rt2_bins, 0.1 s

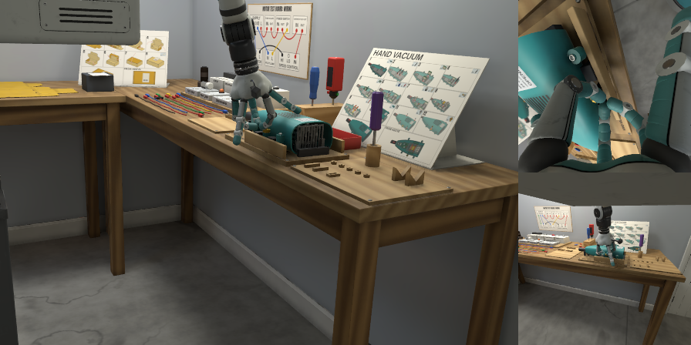R 577 270 916, 27 -1 -96, -27 96 -9, 6, tips 0 -11 132, 113 -37 129, 7 9 133, -7 9 133, -111 -36 131. Base. Camera -69 -916 1179, 46 84 -27, 88 -47 4

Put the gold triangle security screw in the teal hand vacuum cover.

0 128 128 128 128 128 128 246 128 128 128 128 128 128 128 128 128 128 128 128 127 128 127 128 128 128
